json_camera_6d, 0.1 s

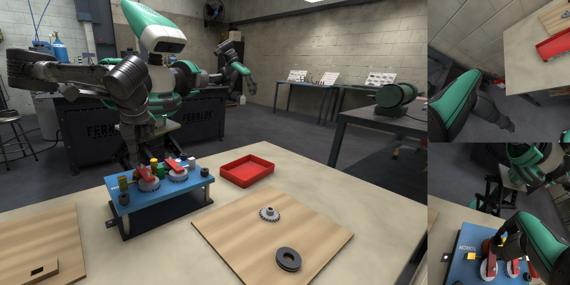R -201 29 529, -3 93 36, -26 -35 90, 9, tips 15 30 124, 15 62 126, 7 45 62, -10 43 56, -22 41 50. L 130 -245 996, -2 93 36, -83 -22 51, 96, tips 15 12 123, 21 -106 124, 4 -106 125, -13 -107 122, -28 -104 102. Base. Camera 383, 3 -93 -36
{"right": {"position": [-0.201, 0.029, 0.529], "rotation": [-0.966, 0.069, -0.248, -0.256, -0.354, 0.899], "gripper": 0.009, "thumb": [0.015, 0.030, 0.124], "index": [0.015, 0.062, 0.126], "middle": [0.007, 0.045, 0.062], "ring": [-0.010, 0.043, 0.056], "little": [-0.022, 0.041, 0.050]}, "left": {"position": [0.130, -0.245, 0.996], "rotation": [-0.552, 0.289, -0.782, -0.834, -0.218, 0.507], "gripper": 0.096, "thumb": [0.015, 0.012, 0.123], "index": [0.021, -0.106, 0.124], "middle": [0.004, -0.106, 0.125], "ring": [-0.013, -0.107, 0.122], "little": [-0.028, -0.104, 0.102]}, "base": [0.000, 0.000, 0.000]}

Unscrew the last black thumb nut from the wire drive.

{"right": {"position": [-0.214, 0.030, 0.528], "rotation": [-0.986, -0.077, 0.150, 0.168, -0.357, 0.919], "gripper": 0.000, "thumb": [0.017, 0.050, 0.117], "index": [0.019, 0.040, 0.118], "middle": [0.007, 0.045, 0.062], "ring": [-0.010, 0.043, 0.055], "little": [-0.021, 0.042, 0.051]}, "left": {"position": [0.130, -0.245, 0.996], "rotation": [-0.552, 0.290, -0.782, -0.834, -0.217, 0.508], "gripper": 0.096, "thumb": [0.015, 0.012, 0.123], "index": [0.021, -0.106, 0.124], "middle": [0.004, -0.106, 0.125], "ring": [-0.013, -0.107, 0.122], "little": [-0.028, -0.104, 0.102]}, "base": [0.000, 0.000, 0.000]}
